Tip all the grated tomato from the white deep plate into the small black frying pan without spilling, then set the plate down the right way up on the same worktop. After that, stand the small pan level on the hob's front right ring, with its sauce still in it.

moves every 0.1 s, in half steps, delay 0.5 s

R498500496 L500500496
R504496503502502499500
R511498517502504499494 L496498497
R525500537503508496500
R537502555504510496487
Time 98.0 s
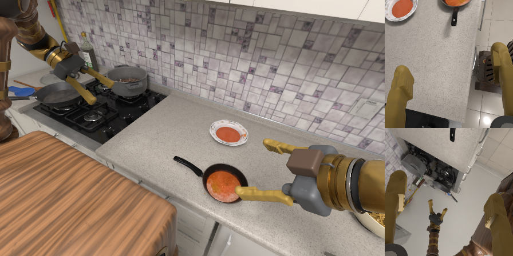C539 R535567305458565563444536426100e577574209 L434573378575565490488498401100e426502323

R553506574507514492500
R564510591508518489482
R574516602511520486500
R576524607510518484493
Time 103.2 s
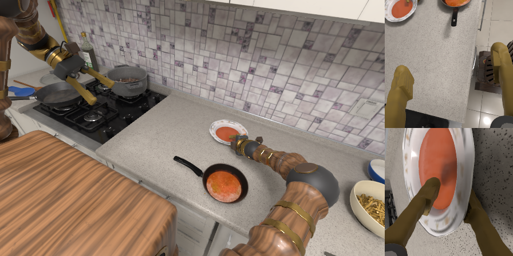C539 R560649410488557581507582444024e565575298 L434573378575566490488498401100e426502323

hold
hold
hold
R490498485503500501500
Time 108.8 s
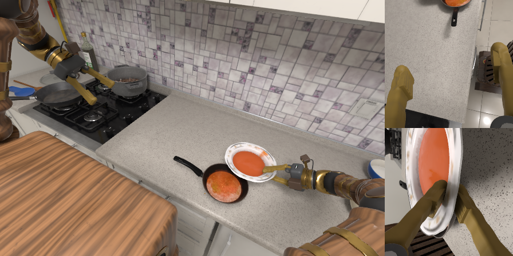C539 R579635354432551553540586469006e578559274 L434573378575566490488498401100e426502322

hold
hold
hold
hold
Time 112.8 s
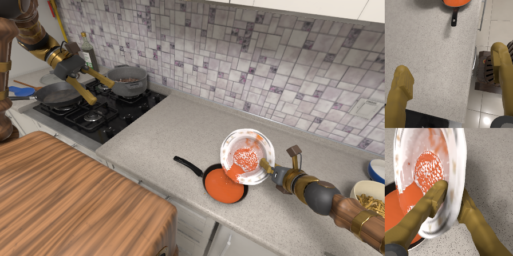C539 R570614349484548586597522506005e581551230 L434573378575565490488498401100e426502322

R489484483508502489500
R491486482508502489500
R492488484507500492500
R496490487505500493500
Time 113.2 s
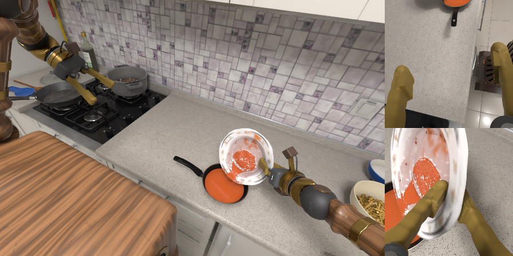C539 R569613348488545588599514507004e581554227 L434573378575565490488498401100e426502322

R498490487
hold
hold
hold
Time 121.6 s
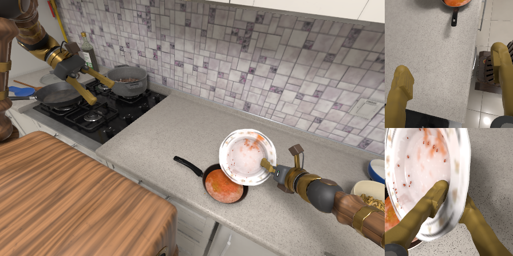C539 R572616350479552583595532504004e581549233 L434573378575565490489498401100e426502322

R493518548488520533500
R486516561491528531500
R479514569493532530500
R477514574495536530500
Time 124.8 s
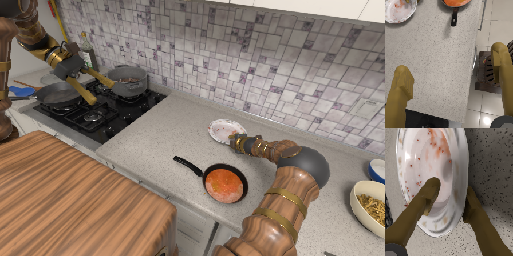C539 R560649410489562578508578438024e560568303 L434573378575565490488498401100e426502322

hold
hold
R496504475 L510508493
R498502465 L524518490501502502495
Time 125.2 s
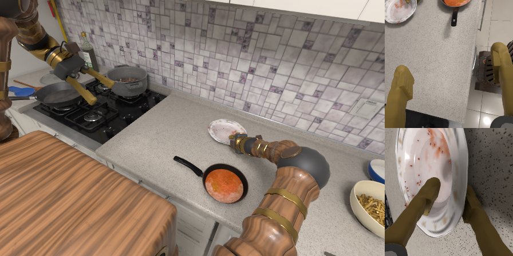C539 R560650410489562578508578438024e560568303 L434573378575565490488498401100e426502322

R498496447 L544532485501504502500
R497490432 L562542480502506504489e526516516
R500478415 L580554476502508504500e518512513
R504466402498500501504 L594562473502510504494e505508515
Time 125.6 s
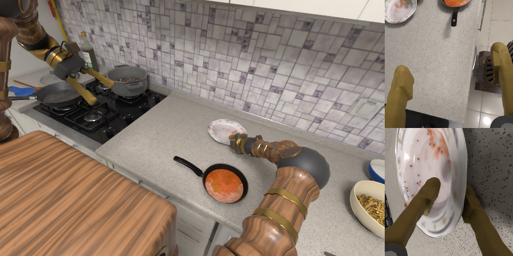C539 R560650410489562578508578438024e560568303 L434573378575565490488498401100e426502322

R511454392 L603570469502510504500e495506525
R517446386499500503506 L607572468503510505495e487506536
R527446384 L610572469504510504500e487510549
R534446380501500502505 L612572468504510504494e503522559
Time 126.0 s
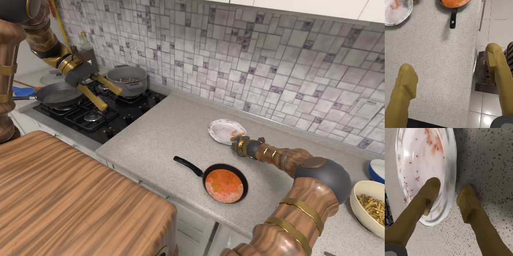C539 R561647402490562578508578439024e570569292 L444580376574567488485498401089e430503321

R539444382 L612572468504510503500e516532568
R544444382498500501505 L612572468504510503494e528542573
R547442385498500501500 L610572469504510503500e529548580
R551440383498500501506 L610572469504510503495e543558577
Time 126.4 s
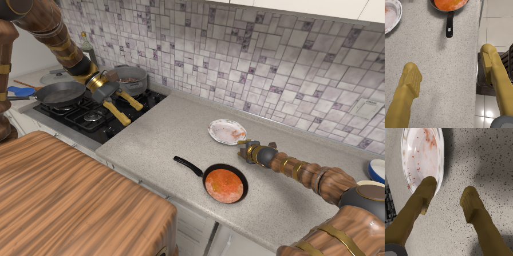C539 R565639387490562578508579439034e577565278 L459591372571569484480498402078e429502320

R553438382 L610572469502508504500e548566579
R554438381500502500505 L612574468502508504494e556574575
R557438382499502498500 L605576469502508504500e551582580
R555438383499502498506 L596576472504508503500e553588574
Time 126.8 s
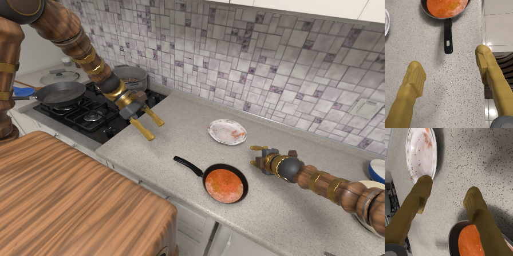C539 R574628366490561578508579439043e581551256 L481605367567571480473499404067e429506329

R551442392 L580572477e555586560
R544448404 L563566482503504501500e549582554
R536458424 L542556486e534574550
R529466441 L524544490e522562545
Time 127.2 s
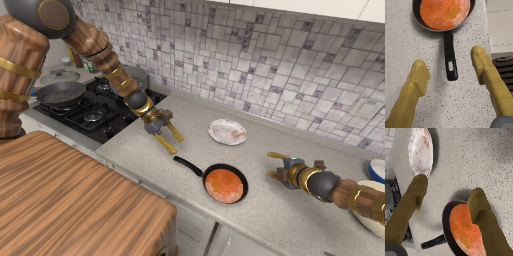C539 R582618348489561579508579440054e576535243 L499618362564573477467499406056e435514338

R517478462 L511526495
R510486479
hold
L498500496
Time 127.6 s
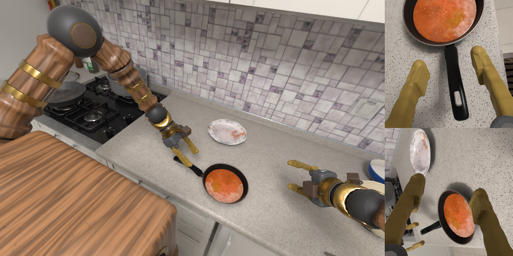C539 R589610332490561579508579440060e568525235 L511630359562575475464500407056e441524346

hold
hold
hold
hold
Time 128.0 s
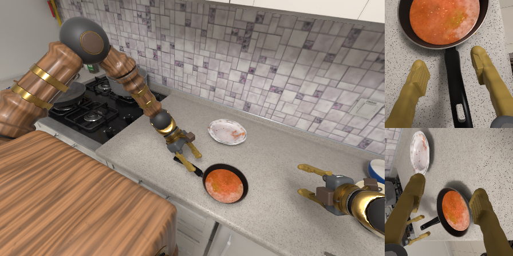C539 R592608329490561578508579439060e566522234 L513633359562575476464500407056e441527349

R499496494 L495500494
hold
hold
R497496495
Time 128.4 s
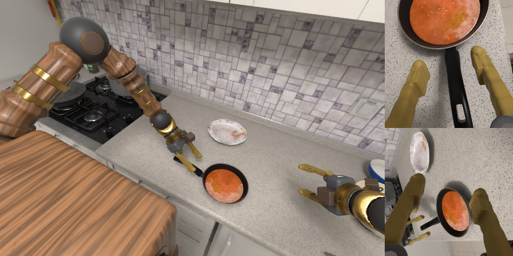C539 R592608328490561578508579439060e565522234 L513633359562575476464500407056e441527349

L498498496
hold
hold
L502510495
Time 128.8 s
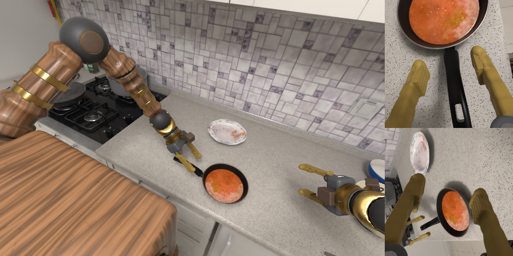C539 R592608328490561578508579439060e565522234 L513633359562575476464500407056e441527350

L505520493
L512536492
L515544490
L515548490
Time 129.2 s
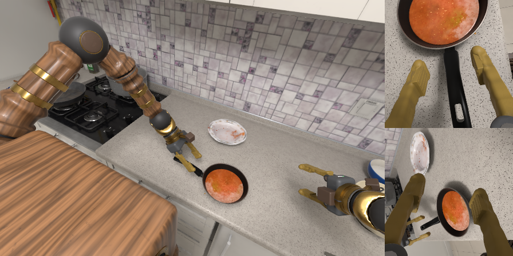C539 R592608328490561578508579439060e565522234 L513633359562575476464500407056e440527350

L513546489
L508536494
L504524494
L502512495
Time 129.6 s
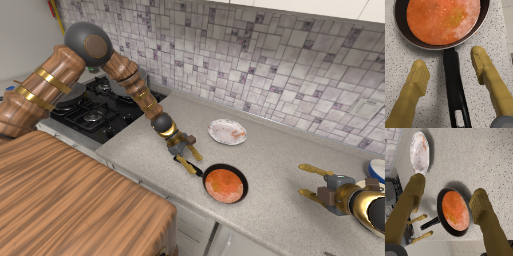C539 R592608328490561578508579439060e565522234 L514637358562575476464500407056e441529351

hold
L497502495
L496500496499498498460
L496500496499498498460
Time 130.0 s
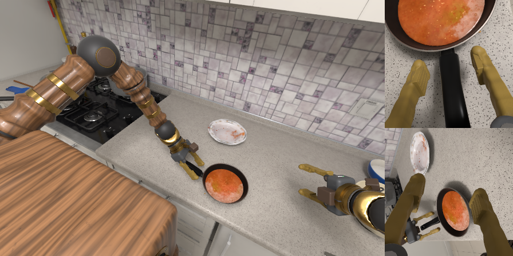C539 R592608328490561578508579439060e565522234 L517644358562575476464500407056e444537355

L496500496499498498460
L497500495500500500460
L497500495502500499474
hold
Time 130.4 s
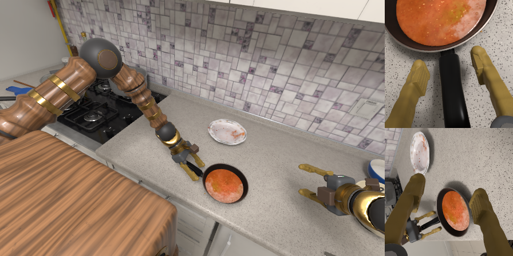C539 R592608328490561578508579439060e565522234 L517645357562574476464500407055e444538355

hold
L497496495
L497492495500500496500e519514493
L497482495e514508493
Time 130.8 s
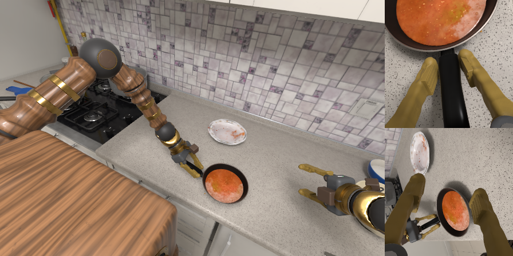C539 R592608328490561578508579439060e565522234 L517645357562574476464499407026e444538355

R499496494 L498474496499500494500e510504493
L500462496
L498456496496498493500
L496448497496500493500
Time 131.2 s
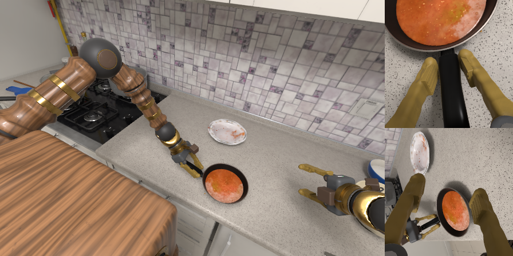C539 R592608328490561578508579439060e565522234 L517645357562574476464500407026e444538355

L496450497
L498456496
L498468496
L498478496
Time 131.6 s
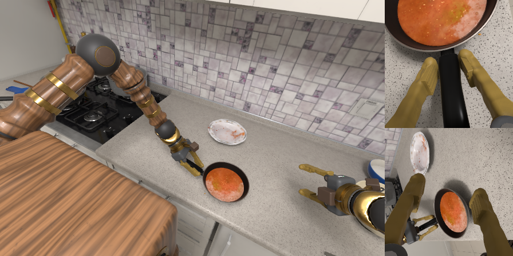C539 R592608328490561578508579439060e565522234 L517640357563574476464500407026e444534353

hold
L498494496499498494500
hold
L498496496
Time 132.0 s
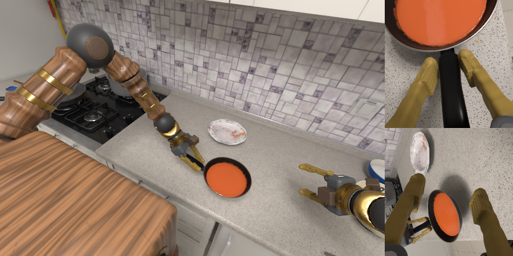C539 R592607328490561578508579439060e565522234 L517634357563573475464500407026e442530350

L498496496497500495500
hold
hold
hold
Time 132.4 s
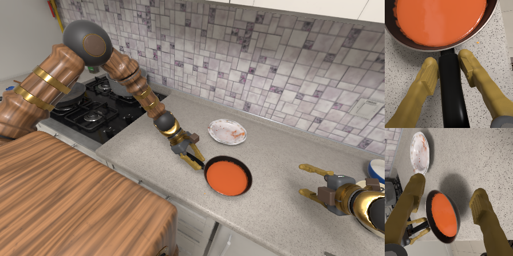C539 R592608328490561578508579439060e565522234 L517633358564573475464500407026e442528350

hold
hold
hold
L491494500500496496500
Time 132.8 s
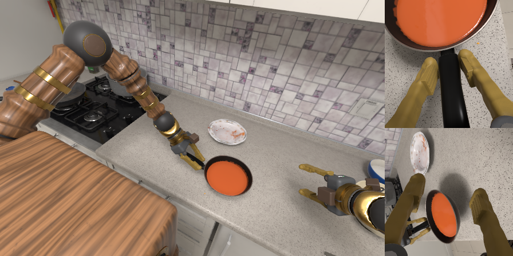C539 R592608328490561578508579439060e565522234 L517633358564572475464500407026e441529350

L484494504500494496500
L474492511499490494500
L466492517497488495500
L456494524497484495500e486508521
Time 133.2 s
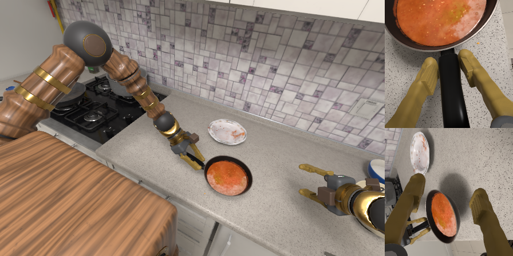C539 R592608328490561578508579439060e565522234 L517633358564572475464499407026e441529350

L448494531498482496500e483506520
L439494535498478496500e471506523
L430496539499474498500e457506530
L420496547498470496500e448506535
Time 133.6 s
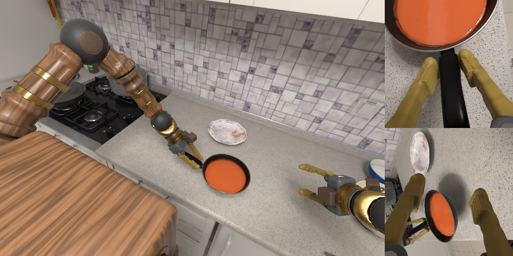C539 R592608328490561578508579439060e565522234 L514632360566572478468500405026e438528353

L412494551498466496500e443504533
L403494556498462496500e441502530
L394496560499460498500e443502524
L387496565501458497500e444502522
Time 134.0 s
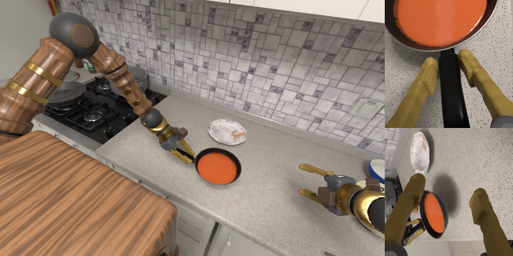C539 R592608328490561578508579439060e565522234 L506632365568572484478499403026e433526354

L383496570501458497500e445504521
L380496569501456497500e446506522
L379498567499456498500e446508522
L378498566499456498500e446510522
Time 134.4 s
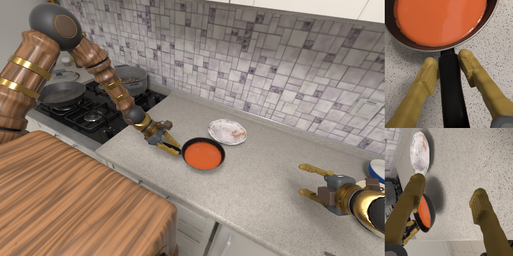C539 R592608328490561578508579439060e565522234 L489631376569572500501499400026e421522357

L378498564499456498500e445514521
L376496565501456497500e445514521
L374498561501456497500e447516520
L373498559501456497500e447518520
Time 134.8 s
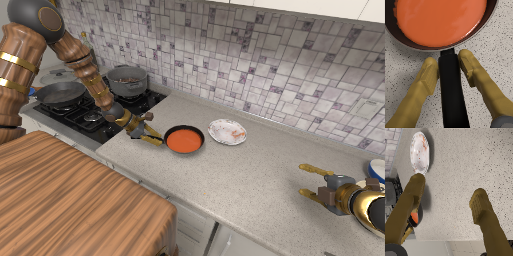C539 R592607328490561578508579439060e565522234 L469631389567572518527499404026e412519357

L372498557501454497500e448518517
L372496557501454497500e450518516
L370496557501456497500e454520516
L369496555502456499500e456520515
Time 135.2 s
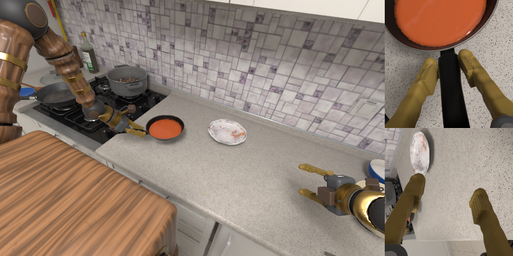C539 R592607328490561578508579439060e565522234 L448631400560572534551499414026e403518357

L367496551502456499500e458522514
L369496550504456498500e461524515
L370498548504456498500e464526518
L373498546504458498500e470530520
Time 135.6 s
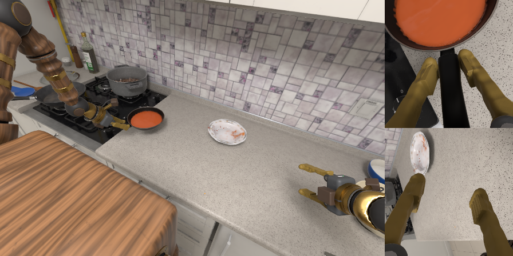C539 R592607328490561578508579439060e565522234 L427631410549573548572498430026e394518357

L376500542502460499500e474530520
L383500539504462500500e477532521
L390500535504464500500e482534522
L402500531504468500500e488534524
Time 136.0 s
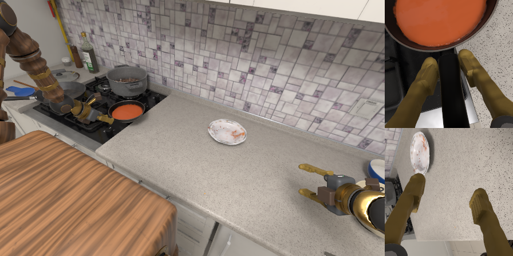C539 R592607328490561578508579439060e565522234 L405632419535573559587498451026e385520357

L412502526504472500500e489534523
L424500522504476500500e494532523
L435500517504480500500e496532524
L447498515504484500500e501528524
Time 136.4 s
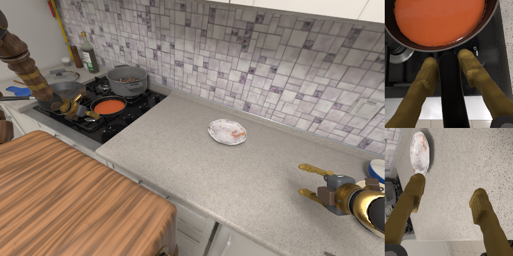C539 R592607328490561578508579439060e565522234 L385633426520573565596498473026e379522358

L456500511504486500500e505528524
L465500506503490501500e509526522
L473498505503492501500e511524521
Le513520521
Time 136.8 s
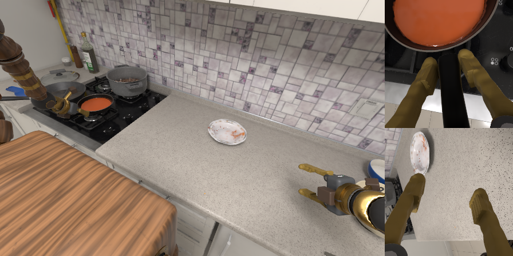C539 R592607328490561578508579439060e565522234 L373634431511573567599498486026e376524359

L490494498507498501500e514518520
Le514518520
L498494496507500501500e515518517
Le515516517
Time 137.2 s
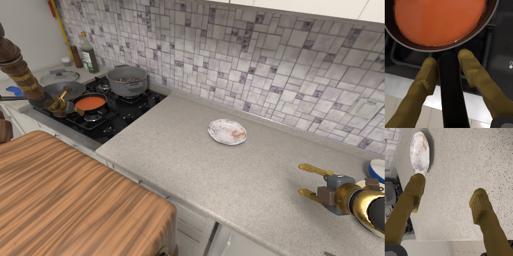C539 R592608328490561578508579439060e565522234 L366635433505574567600498494026e374527360

L498492496505500502500
L498492496
hold
hold
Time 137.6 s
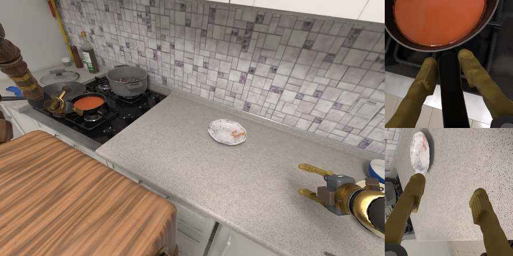C539 R592607328490561578508579439060e565522234 L365636433504573568600499496026e374527360

L498494496504500500500
hold
hold
hold
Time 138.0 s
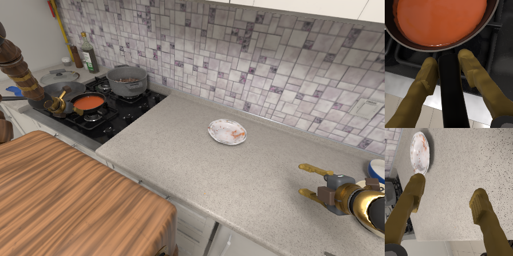C539 R592607328490561578508579439060e565522234 L365635433503572569600500496026e374527360

hold
hold
hold
hold
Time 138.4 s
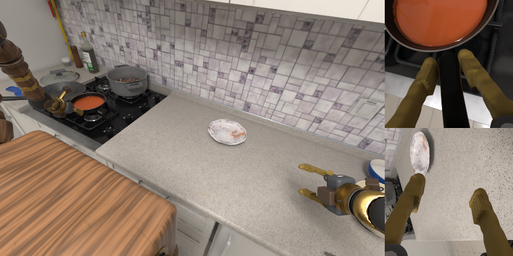C539 R592607328490561578508579439060e565522234 L365636433503572569600500496026e375527360

hold
hold
hold
L497496495
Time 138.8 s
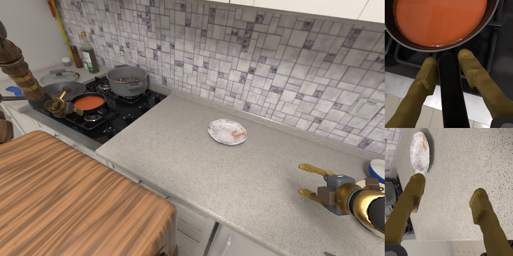C539 R592607328490561578508579439060e565522234 L365636433503572569600500496026e375527360

L499500494
L503506492
L505510493
L507514492
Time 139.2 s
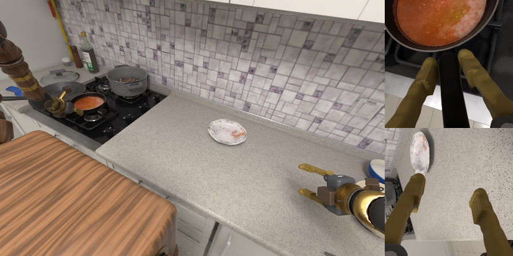C539 R592607328490561578508579439060e565522234 L365636433503572569600500496026e375527360

L506514490503500501500
L504512491
L504510494500500500529
hold
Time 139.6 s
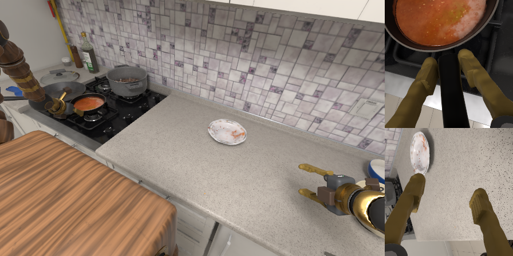C539 R592607328490561578508579439060e565522234 L365637433503572569600500496026e375528361

hold
hold
L496500497500500500500
hold
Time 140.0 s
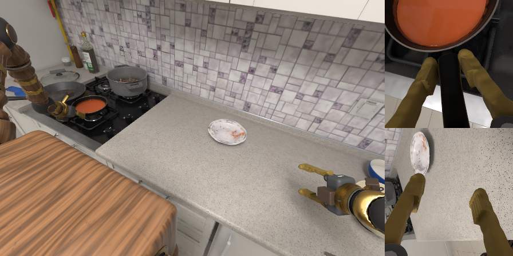C539 R592607328490561578508579439060e565522234 L367640432503572569600500496031e377530363

hold
L498498496
hold
hold
